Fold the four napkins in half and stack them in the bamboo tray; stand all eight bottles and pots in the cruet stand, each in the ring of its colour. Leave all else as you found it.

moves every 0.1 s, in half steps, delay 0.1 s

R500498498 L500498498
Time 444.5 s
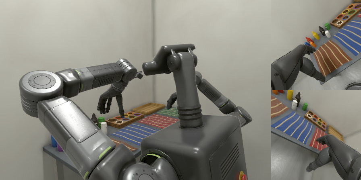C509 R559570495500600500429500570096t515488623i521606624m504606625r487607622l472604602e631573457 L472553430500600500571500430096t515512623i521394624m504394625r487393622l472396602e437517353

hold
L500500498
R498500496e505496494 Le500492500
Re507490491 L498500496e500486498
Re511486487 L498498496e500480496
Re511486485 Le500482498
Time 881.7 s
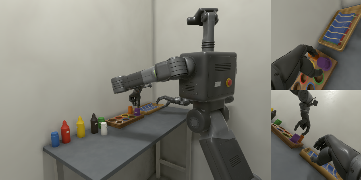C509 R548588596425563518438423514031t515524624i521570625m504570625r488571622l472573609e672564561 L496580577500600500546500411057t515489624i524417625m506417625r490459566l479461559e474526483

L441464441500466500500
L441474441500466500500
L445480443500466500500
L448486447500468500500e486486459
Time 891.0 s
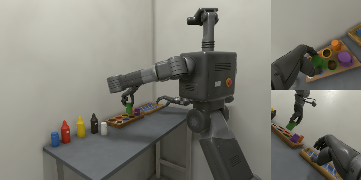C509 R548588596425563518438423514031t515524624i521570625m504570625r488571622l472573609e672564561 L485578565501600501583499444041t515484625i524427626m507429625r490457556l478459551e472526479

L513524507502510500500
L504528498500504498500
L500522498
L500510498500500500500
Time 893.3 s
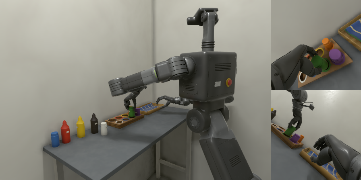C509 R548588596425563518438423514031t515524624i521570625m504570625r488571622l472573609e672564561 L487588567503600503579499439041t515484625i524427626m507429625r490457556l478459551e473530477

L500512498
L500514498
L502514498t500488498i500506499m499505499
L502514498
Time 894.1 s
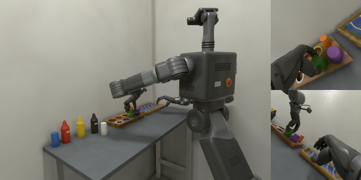C509 R548588596425563518438423514031t515524624i521570625m504570625r488571622l472573609e672564561 L487593567503600503579499439041t514484624i524427626m506429625r490457556l478459551e474533477

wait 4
Lt501492499i499505499m500504499
Lt500497500i500502500m500501500
Lt500501500i500499500m500499500
Lt500501500i500498500m500498500
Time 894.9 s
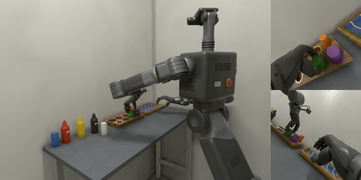C509 R548588596425563518438423514031t515524624i521570625m504570625r488571622l472573609e671564561 L487594567503600503579499439042t514485624i524427626m506429625r490457556l478459551e474534477

Lt500501500i500498500m500498500
Lt500502500i500497500m500497500
Lt500505500i500493500m500493500r500501501l500501501
L502498498t501506500i500492500m500491500r500503503l501502503
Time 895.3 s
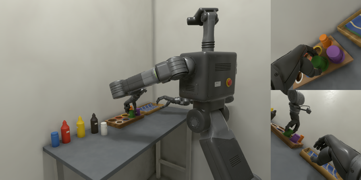C509 R548588596425563518438423514031t515524624i521570625m504570625r488571622l472573609e671564561 L487594567503600503579499439048t514488624i524424626m506425625r490457556l478459551e474534477

Lt501503500r500502506l500502505
Lt501499500
Lr500500503l500500502
Lr500500502l501500502
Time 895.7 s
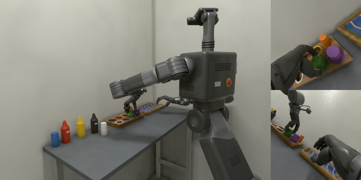C509 R548588596425563518438423514031t515524624i521570625m504570625r488571622l472573609e671564561 L487594567503600503579499439058t515490624i524417626m506417625r490460562l478461556e474534477

Lt500499500r500500502
L500498498i499500500r500500502
Lr500500502l500500502
Lr500500502
L500488498l500500502
L500470498r500500501e494482501
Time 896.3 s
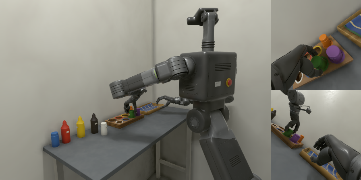C509 R548588596425563518438423514031t515524624i521570625m504570625r488571622l472573609e671564561 L487594567503600503579499439057t515490624i523417626m506417625r490460566l478461559e474534477

L499444494502498500500t500497500i500501500m501501500e488470497
L495426490502496500500t501493500i500503500m500504500r500500498l501500499
L484420473502494500500t500499500i501500500m500501500r500500501l501500500
L470424447502490500500t500496500i500503500m500503500r500500499l500500499
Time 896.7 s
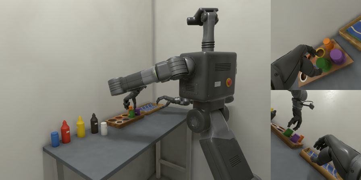C509 R548588596425563518438423514031t515524624i521570625m504570625r488571622l472573609e672564561 L486581565503600504580500440051t515485624i524419626m506420626r490460565l479461559e471528475

L456438424502488498500t500501500m500501500r500500501l500500501
L445446413502488498500
L441456413502488498500t500501500
L443466415502486498500e486468406
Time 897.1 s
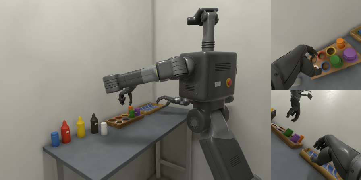C509 R548588596425563518438423514031t515524624i521570625m504570625r488571622l472573609e672564561 L476571549503600506585500447050t515486624i523421626m506421626r490460566l479461560e467522459

L445472421502486500500e492468411
L445476421502484500500
L443478419502484500500
L441480417504484498500
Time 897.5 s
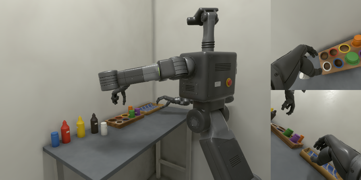C509 R548588596425563518438423514031t515524624i521570625m504570625r488571622l472573609e672564561 L465566534503600508590501456050t515486624i523421626m506421626r490460566l479461560e466516442

L439482418504486498500
L437482418504486498500
L437486418502486500500
L435490420502484500500
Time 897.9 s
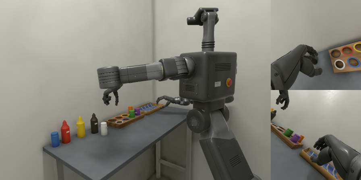C509 R548588595425563518438423514031t515524624i521570625m504570625r488571622l472573609e672564561 L451563516503599512594501466050t515486624i523421626m506421626r490460566l479461560e470511425

L432494422502484500500
L432496426504484500500
L432496426504486498500
L432496426504486498500
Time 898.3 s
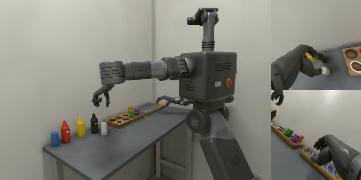C509 R548588595425563518438423514031t515524624i521570625m504570625r488571622l472573609e672564561 L440563503502599514597501475050t515486624i523421626m506421626r490460566l479461560e475506412

L430496426502484500500
L430498426502484500500
L430498426502484500500
L430498426504486500500e519494471
